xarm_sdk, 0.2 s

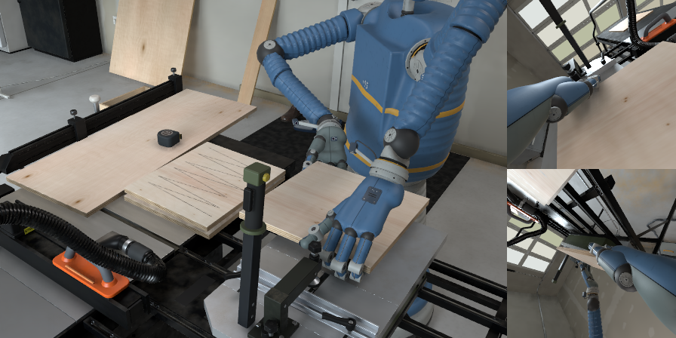R 405 406 247, 21 67 71, 10 71 -70, 46, tips 93 165 119, 47 229 154, 8 244 162, -30 231 155. L 458 835 133, 4 4 -100, -71 -71 -6, 0, tips 106 -152 127, 41 -122 164, 8 -123 171, -23 -119 166. Camera 841 1773 962, -14 -85 -50, -99 15 1
right.set_servo_cartesian([405.1, 406.1, 246.6, -44.6, 4.6, -12.5])
right.set_gripper_position(253)
right.move_thumb(92.8, 165.2, 118.6)
right.move_index(46.9, 229.1, 153.8)
right.move_middle(8.1, 244.5, 162.2)
right.move_ring(-30.3, 230.7, 155.2)
left.set_servo_cartesian([458.3, 834.6, 133.4, -176.7, -0.2, -45.0])
left.set_gripper_position(0)
left.move_thumb(105.9, -152.3, 127.0)
left.move_index(41.0, -121.7, 164.4)
left.move_middle(8.4, -123.1, 170.7)
left.move_ring(-23.2, -118.9, 166.3)

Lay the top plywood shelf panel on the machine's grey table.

right.set_servo_cartesian([405.7, 406.5, 248.0, -45.1, 4.5, -12.5])
right.set_gripper_position(250)
right.move_thumb(92.4, 165.1, 118.6)
right.move_index(46.9, 228.7, 154.9)
right.move_middle(8.1, 244.1, 162.8)
right.move_ring(-30.4, 231.0, 155.4)
left.set_servo_cartesian([458.3, 834.6, 131.6, -176.9, -0.2, -45.1])
left.move_thumb(106.0, -152.1, 126.7)
left.move_index(41.0, -131.6, 167.7)
left.move_middle(8.3, -137.5, 178.1)
left.move_ring(-23.7, -128.6, 170.0)
